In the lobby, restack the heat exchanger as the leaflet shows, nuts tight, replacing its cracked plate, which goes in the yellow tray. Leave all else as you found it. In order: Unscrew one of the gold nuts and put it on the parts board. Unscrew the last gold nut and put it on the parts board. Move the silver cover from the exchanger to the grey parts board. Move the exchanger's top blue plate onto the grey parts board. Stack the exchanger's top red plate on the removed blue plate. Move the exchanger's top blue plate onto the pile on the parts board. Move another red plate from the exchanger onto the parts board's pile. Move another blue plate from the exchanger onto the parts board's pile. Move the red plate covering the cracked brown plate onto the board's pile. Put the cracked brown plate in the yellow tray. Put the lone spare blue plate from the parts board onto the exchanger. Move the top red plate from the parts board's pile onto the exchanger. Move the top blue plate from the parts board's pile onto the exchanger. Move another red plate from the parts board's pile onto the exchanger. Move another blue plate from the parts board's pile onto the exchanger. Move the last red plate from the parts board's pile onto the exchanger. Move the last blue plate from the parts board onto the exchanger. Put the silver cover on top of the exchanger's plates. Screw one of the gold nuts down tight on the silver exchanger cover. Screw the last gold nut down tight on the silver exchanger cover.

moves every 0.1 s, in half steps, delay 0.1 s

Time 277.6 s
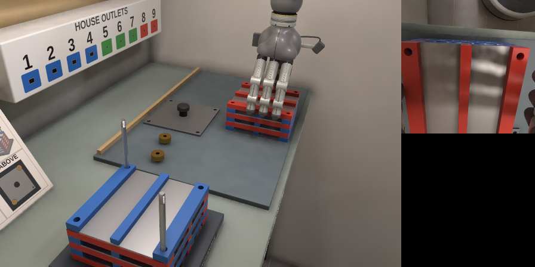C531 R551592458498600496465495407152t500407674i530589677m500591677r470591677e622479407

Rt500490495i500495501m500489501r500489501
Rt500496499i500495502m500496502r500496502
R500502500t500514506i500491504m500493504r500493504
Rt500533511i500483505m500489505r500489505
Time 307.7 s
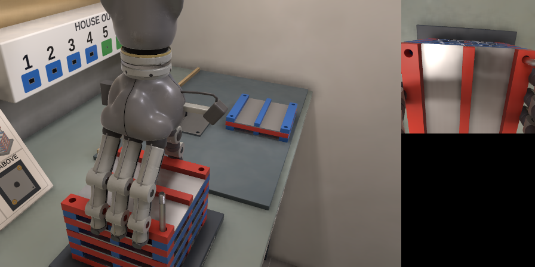C531 R487582352499600497466497406152t500405675i530586678m500586678r470585678e573470378

Rt500498499i500503500m500503500r500503500
Rt500497498i500504500m500504500r500504500
Rt500492494i500511495m500511495r500511495
Ri500510496m500510496
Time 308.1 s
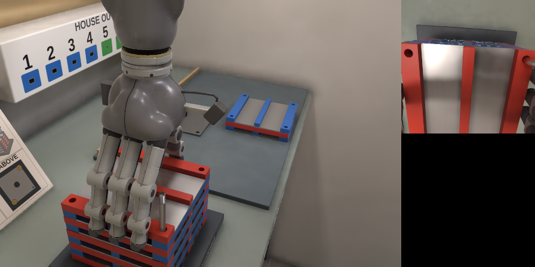C531 R487582352499600497466497406152t500401672i530592677m500592677r470592677e573470378

Rt500497498i500507496
Rt500501501m500503499
hold
hold
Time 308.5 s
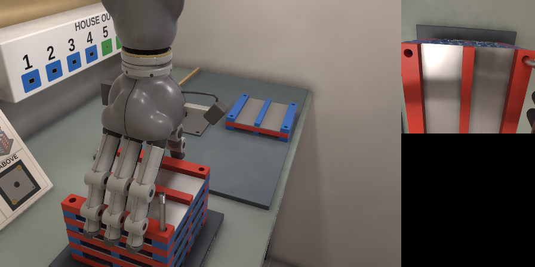C531 R487582352499600497466497406152t500398670i530599673m500599673r470599673e573470378

hold
hold
R500488500
R500472500
R500450500
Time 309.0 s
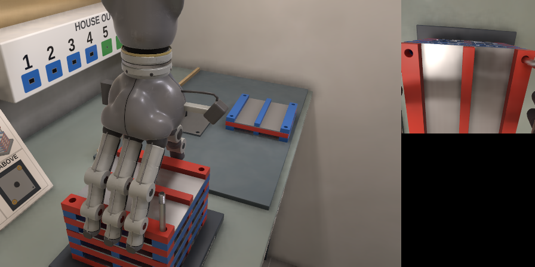C531 R487580352499600497466496406152t500399671i530599673m500599673r470599673e574468377

R502432502e523478488
R503420506500502500500e529476486
R509420515500506500500e533474485
R523436540500518500500e543472490
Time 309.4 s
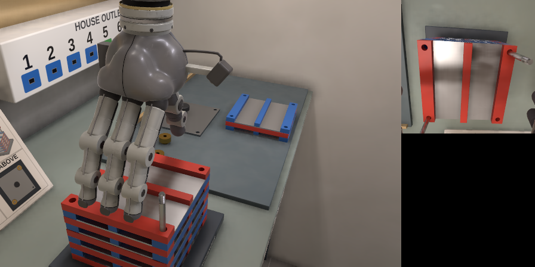C531 R487565353498600497465496406152t500399671i530599673m500599673r470599673e581463374

R538460566500530498500
R549482585500536498500
R552498591498540498500
R552502593498540500500
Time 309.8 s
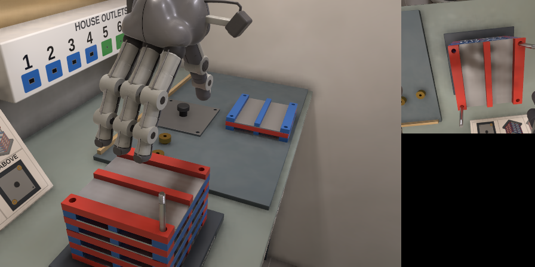C531 R496557368497600497444496417152t500399671i530599673m500599673r470599673e593457373

R552502593500540500500
R552502591500540498500
R552504591500538498500e534496505
R552510593502538500500e531498509
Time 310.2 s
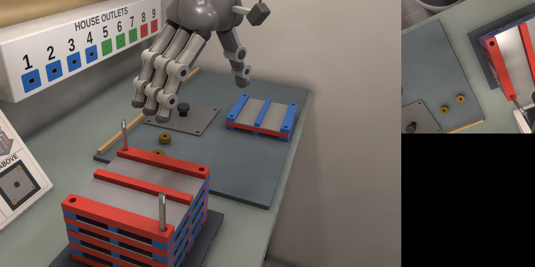C531 R507558388497600497421496438152t500399671i530599673m500599673r470599673e602455373

R552516591500540500500
R551524587500538500500
R549534587500536498500
R549540585500536498500
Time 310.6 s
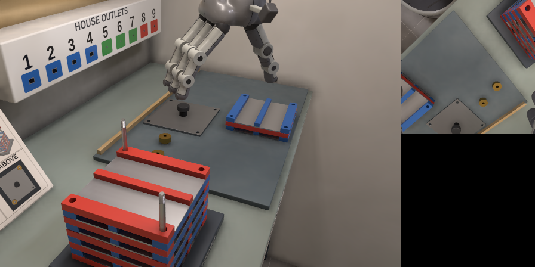C531 R517561406496600498408495461152t500399671i530599673m500599673r470599673e606455375

R547542584502536500500
R547544582502536500500
R547544582502536500500
R547546582502536500500e513524539
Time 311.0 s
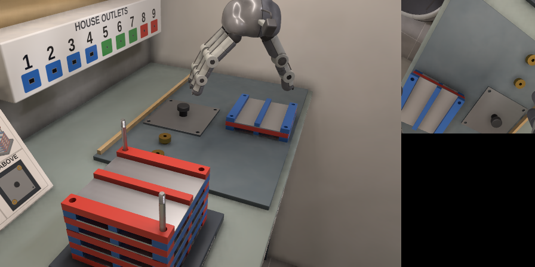C531 R529572427496600499400496492152t500399671i530599673m500599673r470599673e608459384

R549544583500534500500
R549544583500534500500
R545544580502534500500
R538544570502530500500
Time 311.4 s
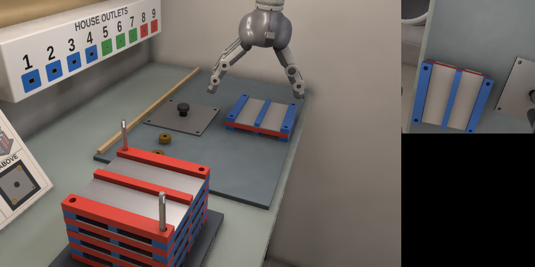C531 R538581444496600500401496516152t500399671i530599673m500599673r470599673e610464391

R531542555502524500500
R519534534502516500500
R509524515
R502514502
